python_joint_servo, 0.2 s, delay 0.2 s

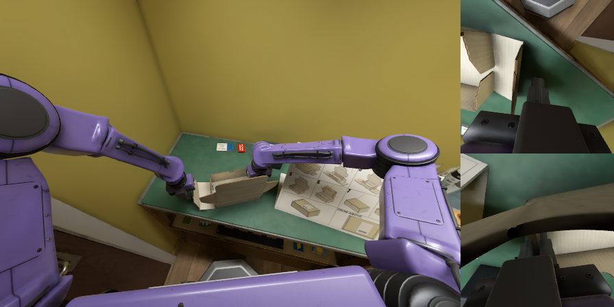R joints 98 40 60 106 -69 -77 -101, 463 -154 892, -1 -1 -100, -13 99 -1, 13. L joints 135 4 16 117 -20 -23 -134, 424 144 905, 1 -10 -99, -14 99 -10, 0. Torso joints 807. Base. Head -5 50. Camera 126 -6 1518, 64 -6 -77, -9 -100 0
right.servo_j([1.717, 0.700, 1.052, 1.854, -1.198, -1.350, -1.765])
right.gripper.move(0.013)
left.servo_j([2.365, 0.070, 0.278, 2.050, -0.346, -0.399, -2.331])
left.gripper.move(0.000)
torso.move(0.807)
base.move(0.000, 0.000, 0.000)
head.move(-0.087, 0.873)

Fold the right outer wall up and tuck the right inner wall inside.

right.servo_j([1.699, 0.687, 1.060, 1.844, -1.209, -1.368, -1.748])
right.gripper.move(0.008)
left.servo_j([2.282, 0.031, 0.285, 1.999, -0.357, -0.352, -2.326])
